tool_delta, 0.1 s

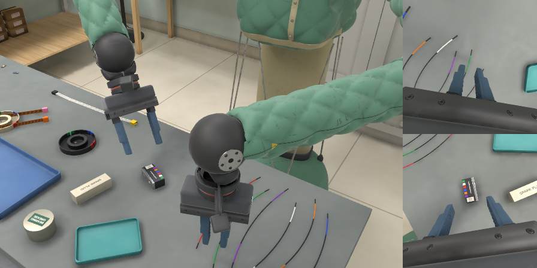R -128 541 713, 29 84 -47, -85 0 -52, 63. L 27 559 465, 0 100 1, -98 0 22, 20. Camera 611, 0 58 81, 100 0 0

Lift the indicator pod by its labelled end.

R494499508499500500500 L500500511500501501500
